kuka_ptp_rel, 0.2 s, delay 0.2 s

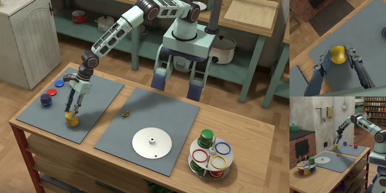R joints 18 62 -15 63 25 27 -16, 736 -330 898, 45 -21 -87, -42 -91 0, 43. Torso joints 397. Base. Camera 1588 405 1999, -68 -28 -68, -40 91 3

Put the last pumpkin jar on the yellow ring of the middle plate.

PTP_REL {A1 0.01, A2 -0.06, A3 0.02, A4 0.10, A5 0.01, A6 -0.06, A7 -0.04}
GRIP(64.8)
